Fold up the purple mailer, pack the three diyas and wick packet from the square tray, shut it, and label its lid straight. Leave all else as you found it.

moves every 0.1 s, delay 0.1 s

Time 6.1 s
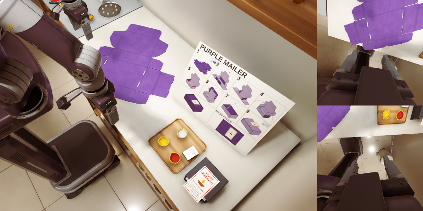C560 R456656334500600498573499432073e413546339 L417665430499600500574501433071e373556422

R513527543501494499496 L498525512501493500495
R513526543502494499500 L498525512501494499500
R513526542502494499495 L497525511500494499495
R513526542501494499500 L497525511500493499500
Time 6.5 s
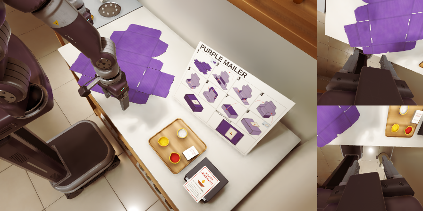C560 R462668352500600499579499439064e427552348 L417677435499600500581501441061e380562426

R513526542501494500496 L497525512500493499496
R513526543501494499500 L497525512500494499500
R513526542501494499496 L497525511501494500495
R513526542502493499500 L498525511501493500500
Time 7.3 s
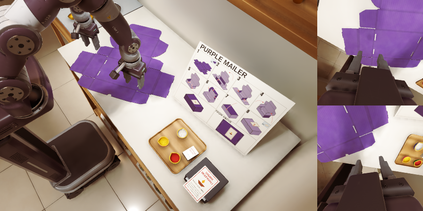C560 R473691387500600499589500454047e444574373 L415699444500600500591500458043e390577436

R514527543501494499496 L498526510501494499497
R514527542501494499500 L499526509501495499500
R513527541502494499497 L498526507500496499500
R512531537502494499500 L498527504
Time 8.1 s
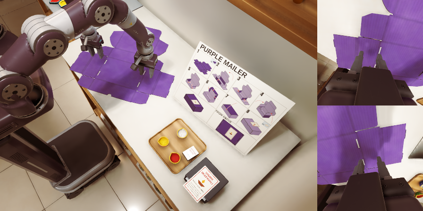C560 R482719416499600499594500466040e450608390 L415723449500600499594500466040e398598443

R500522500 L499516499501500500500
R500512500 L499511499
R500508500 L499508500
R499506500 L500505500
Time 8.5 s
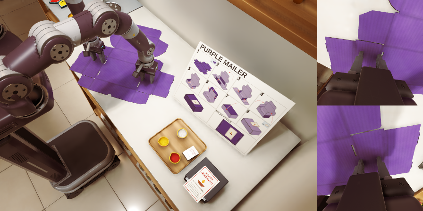C560 R482728416500600500594500466040e451614391 L414729449500600500594500466040e400603443

hold
hold
R499504500 L500503500
R499502500
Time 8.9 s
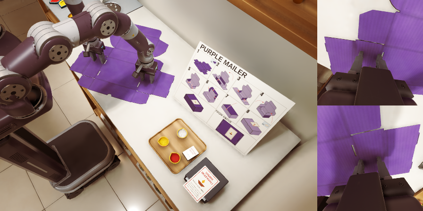C560 R482728416500600500594500466040e451614391 L414729449500600500594500466040e400603443

R497502498500501500500 L499502503500501500500
R493502496500504500500 L499502506500504500500
R488502492500508501500 L499503511500508500500
R482502489499511501500 L499503515500511499500
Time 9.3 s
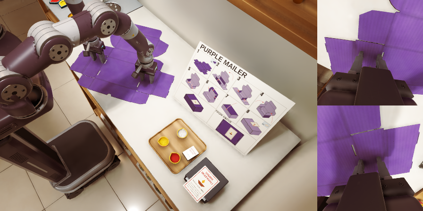C560 R481728416501600501593500463040e451612391 L414729451500600500593500463040e399603445

R477502486499513501500 L499502519500513499500
R474502485499515501500 L499502521500515500500
R472502485499517501500 L501502522500517500500
R469502485499517500500 L502502521501517500500
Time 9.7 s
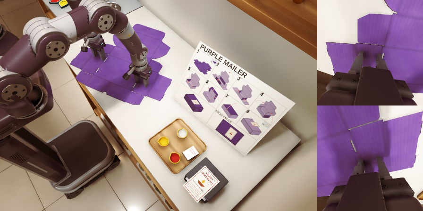C560 R473728411501600500584500445040e449607391 L414729458499600499584500445040e397604450

R468502486500517500500 L504502520501517499500
R470502488500516501500 L504502517500516499500
R473502489499514501500 L504502515500514500500
R476501491499512501500 L504502512500512500500
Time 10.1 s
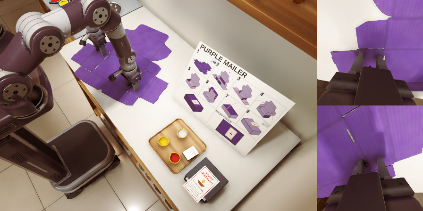C560 R461728405501600501568500427040e445603392 L416729466500600500568500427040e395606454

R480501494499509501500 L503502509500510499500
R488501497499506500500 L502501505500506499500
R493497498 L501498503
R497492499 L499492501
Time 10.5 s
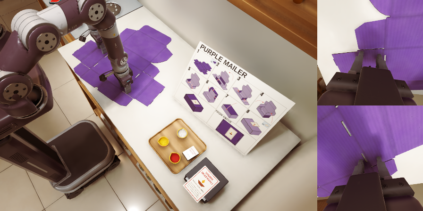C560 R454728403501600500559500419040e443602393 L417729469500600500559500419040e395606455

R498483498 L493481496
R495477493501500501500 L484474491500500499500
R489480483502499501500 L470481485499499499500
R483487474502499502500 L460491480498499499500
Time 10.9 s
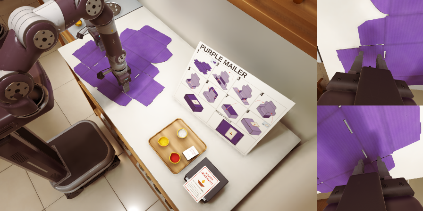C560 R453721401500600501559501419040e442594390 L413722467501600500559499419040e391597454

R480494469502498502500 L455496478497499498500
R478496467503498502500 L454497479497498498500
R477497466503498502500 L453498478497498498500
R477498468502499502500 L455498478
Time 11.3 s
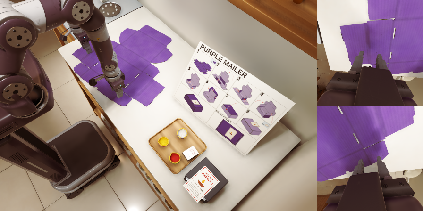C560 R446718389498600505561505421040e434593374 L394720458504600496561495421040e377593450

R485499479 L470499485499499500500
hold
R499501499 L499502499499500501500
hold
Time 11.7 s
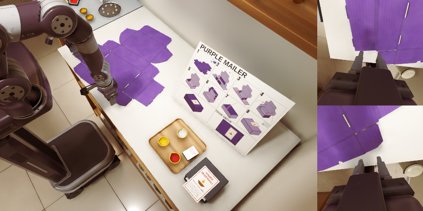C560 R441718382496600506561507421040e431593369 L385719453505600495562493422040e371593447

L499500499
R498499499500499500500
hold
L499499499
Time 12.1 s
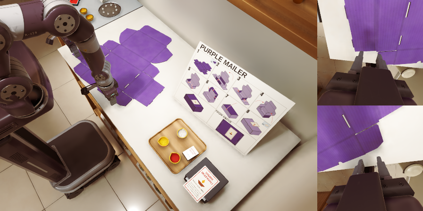C560 R441718382496600505562507422040e431593370 L385719453504600495562493422040e371593447

L498498499
hold
hold
R519503502500493500500 L502504485500493500500
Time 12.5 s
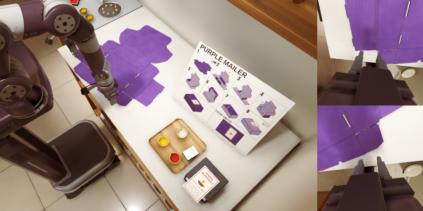C560 R441718382496600505562507422040e431593370 L384719453504600495562493422040e371593447

R539508506500486500500 L506509471500485500500
R544515507500484500500 L508515467500484500500
R537518506501487500500 L508518471499486499500
R520516504501492500500 L504516482499492499500
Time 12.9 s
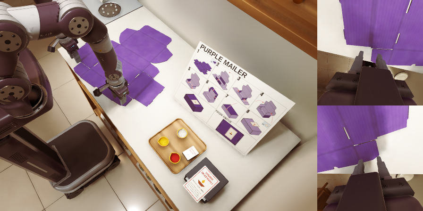C560 R455722384494600504575507434040e443599372 L387724443505600496575494434040e373599437

R506511503500497499500 L501512492
R498508502 L500509497
R497507502 L501507498
L501504499
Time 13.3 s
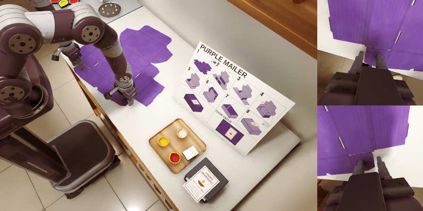C560 R458727386494600504578507438040e445604373 L388729439505600496578493438040e373603435

hold
hold
R498501502 L503502497
R496500504 L505501495
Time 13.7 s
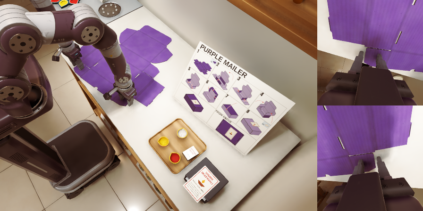C560 R458728386495600504578507438040e444604374 L388729439505600497578494438041e374603436

R494500505 L506501494
R495500504 L506500495
R496497503 L505498497
R496494502 L505495497
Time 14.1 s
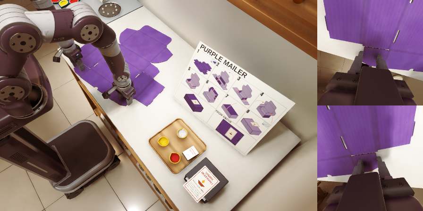C560 R457728387496600504578506438042e443603375 L389729438504600497578495438042e375602434

R495492501 L505491497
R494492501 L504490497
R494492502 L504491497
R494492502 L505491497
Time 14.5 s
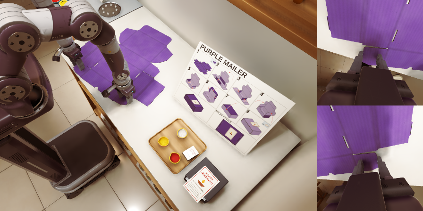C560 R457725387496600504578505438042e443600375 L389726438504600497578495438042e375599434

R494492502 L506491496
R493492503 L506491496
R493491503502500503500 L506490496498500497500
R492490504503500504500 L507488495497500496500
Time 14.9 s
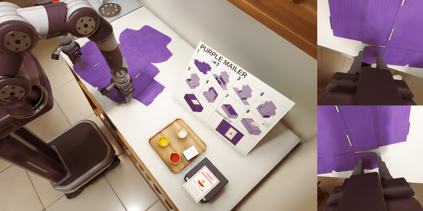C560 R456721388496600504578505438042e441597374 L390723437504600497578495438042e375596434

R491489505503500505500 L509487494497500496500
R490489506503500505500 L509488493497500495500
R489490507503501505500 L510489492496500495500
R488491508503500505500 L511491491496500495500
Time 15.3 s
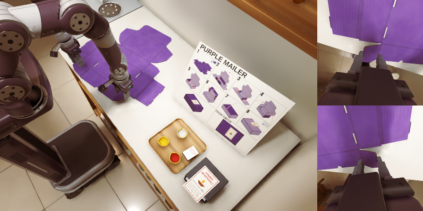C560 R454716390492599507578511438041e439593373 L392717435509599494578490438041e372592432

R487493508504500505500 L513492490496500495500
R486495509504500505500 L514494489496501495500
R484497511504500506500 L516496487495501495500
R483499512504500506500 L517498486495500495500e496505495
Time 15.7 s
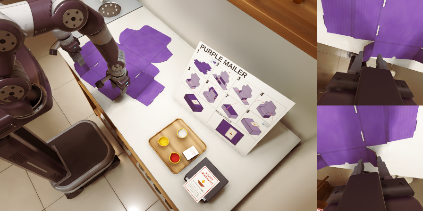C560 R450711393488599511577516439041e436590373 L396713432513599491577484439041e371589430

R482502513504500506500 L518501486495500494500e498507495
R482505513504500507500 L518505486495500494500e499510496
R483509512505500507500e499510501 L518508486495500494500e498514496
R483512512505500507500 L517511487495500494500
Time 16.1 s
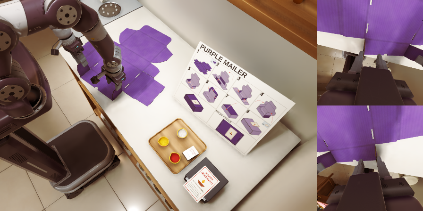C560 R443709398483597515576523439040e433589374 L403710427519597486576477440039e372588428

R484515511505500507500 L515515488495500494500
R504501500499500500500 L500500503500500501500
R510499494498500497500
hold
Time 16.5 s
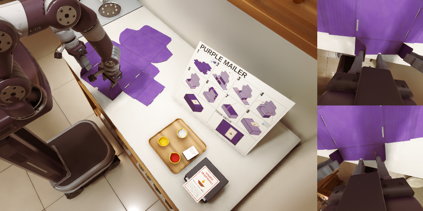C560 R442709400480597516576525440040e433589374 L405711426520596483576474441040e372589428

hold
hold
hold
hold
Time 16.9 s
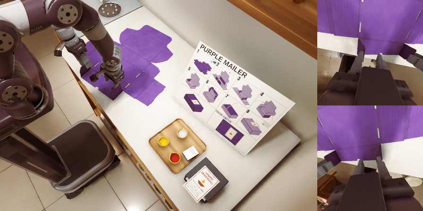C560 R442709400481597517576525440040e433589374 L406710426521596483576474441040e372589428

R499504500501499501500 L500502499500500499500
R498507501501498502500 L500503499500500498500
R494508503502499503500 L504503496499500498500
R490510507502500504500 L509503493498500497500
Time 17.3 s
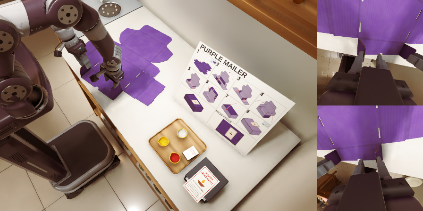C560 R442709400479596517576527441039e433590374 L406711426522596483575472441040e371590427

R488511508502500504500 L513505491497500497500e504507498
R488513508503500504500e501510503 L513506490497500496500e505508498
R489512509503500505500 L513507490497500496500
R488510509503500505500 L512509490497500496500
